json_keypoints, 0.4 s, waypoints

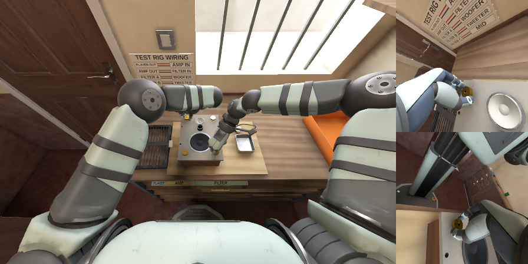R 380 -78 126, 0 1 -100, -72 70 0, 12, tips 12 23 104, 13 57 105, 5 37 53, -8 36 47. L 574 57 126, -1 1 -100, -65 -76 0, 12, tips 13 -22 104, 13 -56 106, 6 -37 53, -9 -35 47. Base. Head 0 55. Camera 129 0 635, 57 0 -82, 0 -100 0
{"right": {"points": [380.0, -79.3, 246.0, 391.9, -89.5, 126.0, 369.1, -67.3, 126.1], "thumb": [11.7, 22.7, 104.2], "index": [12.9, 56.8, 105.4], "middle": [5.0, 37.5, 52.9], "ring": [-8.2, 35.8, 47.0]}, "left": {"points": [574.7, 56.2, 246.5, 563.2, 45.3, 126.4, 583.9, 69.6, 126.5], "thumb": [12.7, -22.5, 104.4], "index": [12.6, -56.4, 105.9], "middle": [5.8, -37.3, 52.7], "ring": [-8.6, -35.5, 46.8]}, "base": [0.0, 0.0, 0.000], "head": [0.002, 0.960]}

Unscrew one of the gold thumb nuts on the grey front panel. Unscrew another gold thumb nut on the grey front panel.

{"right": {"points": [379.4, -80.4, 246.3, 381.6, -97.0, 126.3, 378.4, -62.9, 126.4], "thumb": [12.2, 21.1, 104.2], "index": [12.9, 59.3, 105.5], "middle": [5.0, 37.0, 53.7], "ring": [-8.2, 35.3, 47.4]}, "left": {"points": [575.4, 55.5, 246.2, 557.0, 54.1, 126.3, 591.3, 59.6, 126.1], "thumb": [12.3, -19.8, 104.5], "index": [12.6, -58.6, 105.9], "middle": [5.8, -37.4, 52.7], "ring": [-8.5, -35.1, 47.6]}}
